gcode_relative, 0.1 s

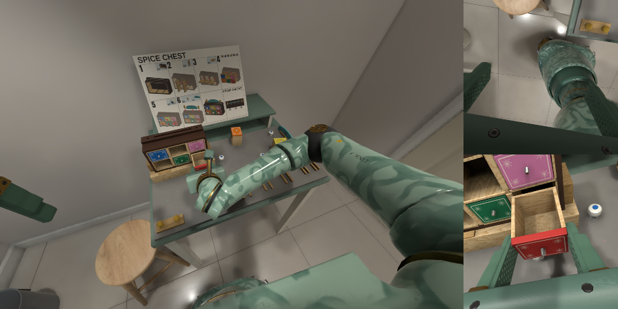R 498 -11 908, 86 7 -50, 8 -100 0, 55. L 307 275 1125, 0 0 -100, 0 -100 0, 110. Base. Head -16 48. Camera 152 -21 1346, 64 -18 -74, -27 -96 0

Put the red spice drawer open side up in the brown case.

T1 G91 G1 X1.0 Y-0.6 Z-0.7 A0.0 B0.0 C0.3 S45.0
